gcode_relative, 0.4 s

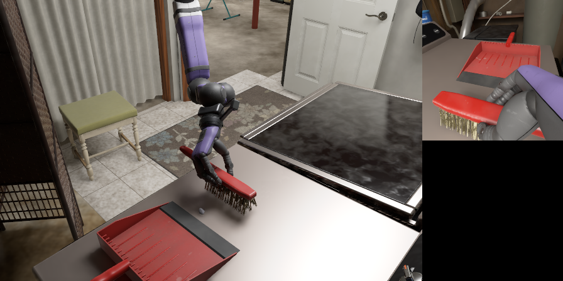R 629 183 62, 44 52 -73, 77 -64 0, 31, tips 15 22 122, 21 68 123, 4 68 123, -13 63 119, -27 67 108. Base. Camera 1339 221 669, -82 -8 -57, -9 100 0

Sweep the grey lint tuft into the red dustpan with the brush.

G91 G1 X0.7 Y-16.1 Z-0.5 A0.0 B0.0 C0.0 S16.3
